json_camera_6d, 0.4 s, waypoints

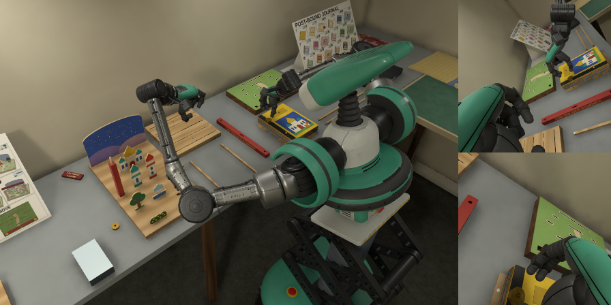R 159 -166 1500, 1 73 68, -47 -60 65, 36, tips 15 22 125, 24 73 125, 6 72 125, -10 40 66, -21 39 59. L -109 -128 1206, 16 56 81, -56 73 -39, 17, tips 17 -24 106, 17 -69 108, 7 -43 74, -10 -40 66, -21 -39 59. Base. Camera 992, 0 -73 -68
{"right": {"position": [0.159, -0.166, 1.500], "rotation": [-0.885, 0.324, -0.335, -0.466, -0.601, 0.649], "gripper": 0.036, "thumb": [0.015, 0.022, 0.125], "index": [0.024, 0.073, 0.125], "middle": [0.006, 0.072, 0.125], "ring": [-0.010, 0.040, 0.066], "little": [-0.021, 0.039, 0.059]}, "left": {"position": [-0.109, -0.128, 1.206], "rotation": [0.814, 0.392, -0.428, -0.558, 0.731, -0.392], "gripper": 0.017, "thumb": [0.017, -0.024, 0.106], "index": [0.017, -0.069, 0.108], "middle": [0.007, -0.043, 0.074], "ring": [-0.010, -0.040, 0.066], "little": [-0.021, -0.039, 0.059]}, "base": [0.000, 0.000, 0.000]}

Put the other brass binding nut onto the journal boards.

{"right": {"position": [0.205, -0.226, 1.496], "rotation": [-0.618, 0.512, -0.597, -0.784, -0.461, 0.416], "gripper": 0.036, "thumb": [0.015, 0.021, 0.125], "index": [0.024, 0.073, 0.125], "middle": [0.006, 0.073, 0.126], "ring": [-0.010, 0.041, 0.066], "little": [-0.021, 0.039, 0.059]}, "left": {"position": [-0.099, -0.067, 1.157], "rotation": [0.916, 0.254, -0.310, -0.384, 0.777, -0.498], "gripper": 0.023, "thumb": [0.017, -0.020, 0.106], "index": [0.016, -0.073, 0.108], "middle": [0.007, -0.043, 0.073], "ring": [-0.010, -0.040, 0.066], "little": [-0.022, -0.039, 0.058]}, "base": [0.000, 0.000, 0.000]}
